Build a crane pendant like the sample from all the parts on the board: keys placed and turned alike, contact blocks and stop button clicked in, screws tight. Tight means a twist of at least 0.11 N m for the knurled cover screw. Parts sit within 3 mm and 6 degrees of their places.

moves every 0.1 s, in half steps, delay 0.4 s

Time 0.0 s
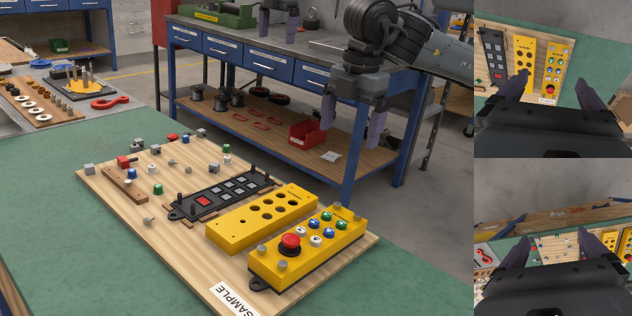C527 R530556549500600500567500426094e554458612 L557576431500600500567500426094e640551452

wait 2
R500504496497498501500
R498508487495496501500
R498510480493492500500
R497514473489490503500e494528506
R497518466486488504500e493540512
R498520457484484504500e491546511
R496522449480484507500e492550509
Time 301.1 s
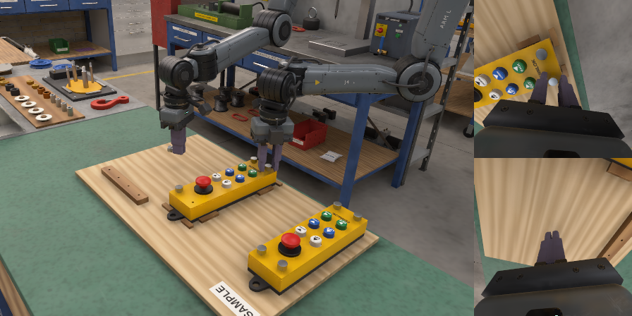C527 R467622496502600500465500406002e527550560 L525621477500600500595500530024e605560484

L502500501500384500500e500500500
L500500500500392500476e497500501
L500500500500434500500
L500500500500478500500
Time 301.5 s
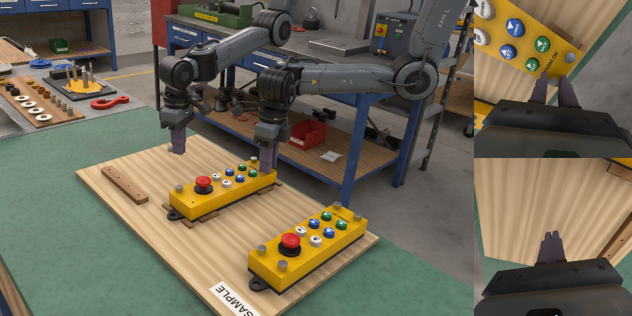C527 R467622496502600499465500406002e527550560 L525621477500600500536500593024e605560484

hold
hold
hold
L500500500500508500500
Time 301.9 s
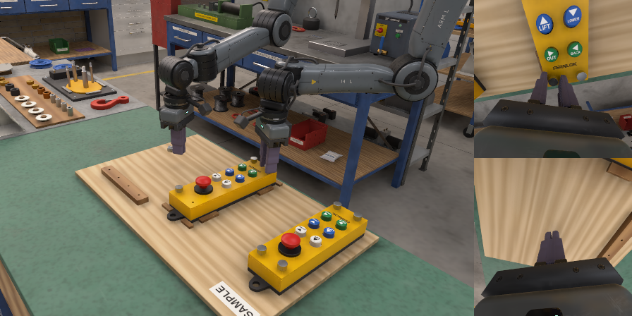C527 R467622496502600499465500406002e527550560 L525621477500600500465500594024e604560484

L500500500500550500500
L500500500500594500500
L500500500500612500500
L500500500500616500500
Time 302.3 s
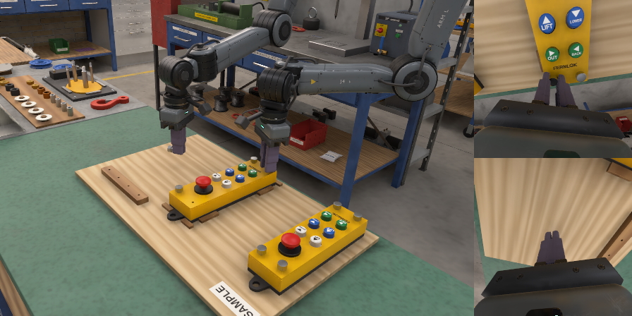C527 R467622496502600500465500406002e527550560 L525621477500600500464500593016e604560484

L500500500500618500500
L501500498500618500500
L501500498500616500500
L501500498500616500500
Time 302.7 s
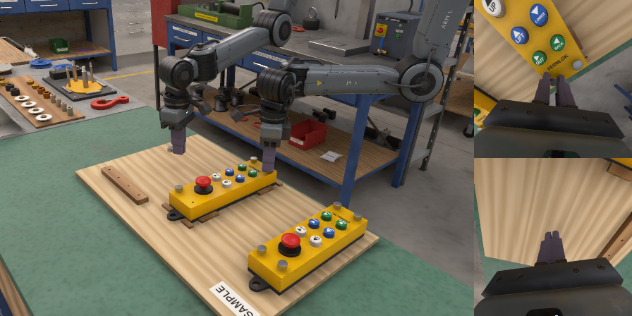C527 R467622496502600499465500406002e527550560 L525621477500600500522500598016e608560484

L500500500500616500500
L498500499500616500500
L498500499500616500500
L498500499500616500500
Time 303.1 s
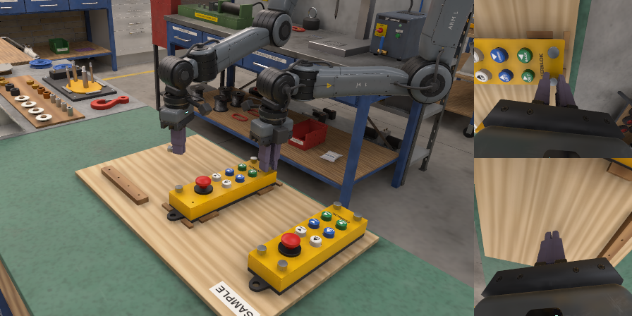C527 R467622496502600500465500406002e527550560 L525621477500600500590500543016e613561484

L498500499500614500500
L498500499500614500500
L498500499500616500500
L498500499500616500500
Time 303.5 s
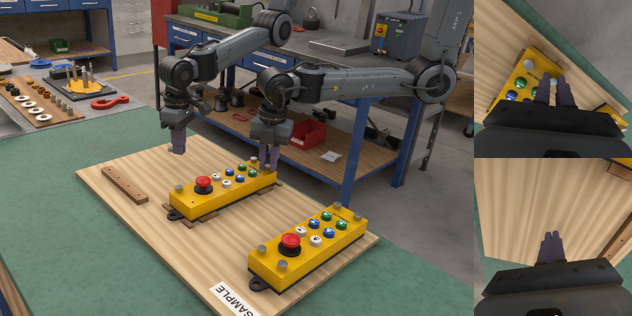C527 R467622496502600500465500406002e527550560 L525621477500600500590500456016e615561485

L498500499500616500500
L498500499500614500500
L498500499500616500500
L500500500500616500500
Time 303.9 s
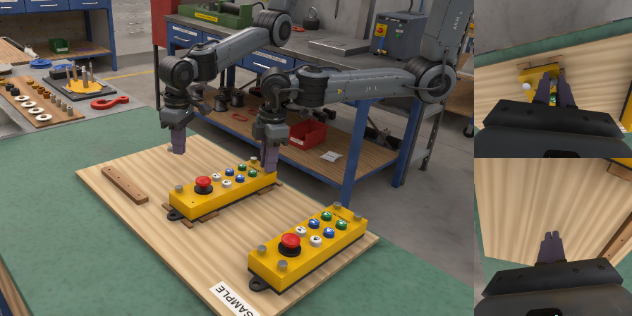C527 R467622496502600500465500406002e527550560 L525621477500600500522500402016e614561486

L500500500500614500500e472498493
L498500499500614500500
L498500499500616500500
L498500499500616500500e481498493
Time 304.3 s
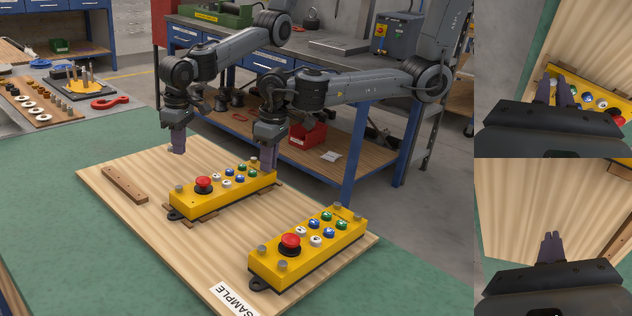C527 R467622496502600500465500406002e527550560 L525621477500600500437500422016e612561486

L498500499500614500500e493500496
L498500499500614500500e498500496
L498500499500616500500e499500497
L498500499500616500500e501502498
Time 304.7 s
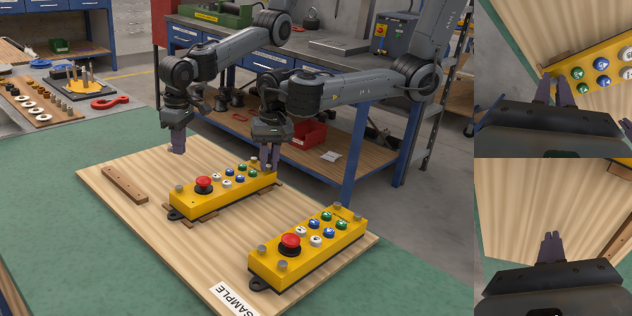C527 R467622496502600500465500406002e527550560 L525621477500600500400500501016e605560485

L500500500500616500500e499502497
L500500500500608500500e501502498
L500500500500566500500
L500500500500522500500
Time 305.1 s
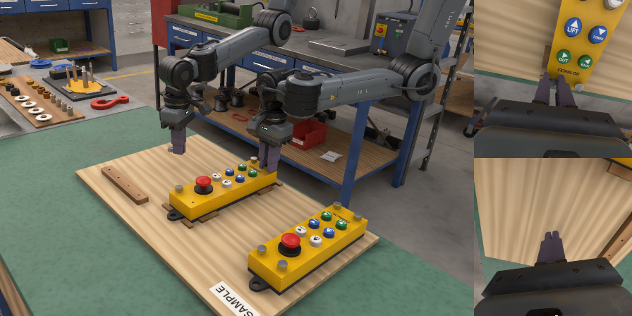C527 R467622496502600500465500406002e527550560 L525621477500600500438500578016e605560484

hold
hold
L500500500500500500510
L500500500500500500508
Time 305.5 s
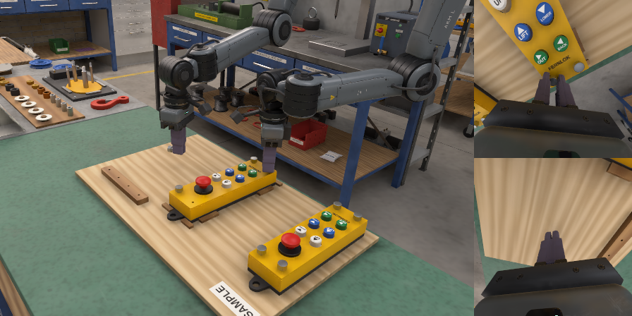C527 R467622496502600500465500406002e527550560 L525621477500600500506500600016e604560484

hold
hold
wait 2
L500500500500474500500
L500500500500426500500
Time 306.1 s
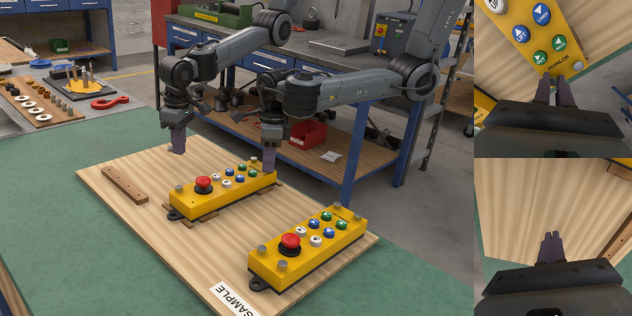C527 R467622496502600500465500406002e527550560 L525621477500600500507500600017e604560484

L500500500500394500500
L500500500499384502500
L500500500499384502500
L500500500500384500500
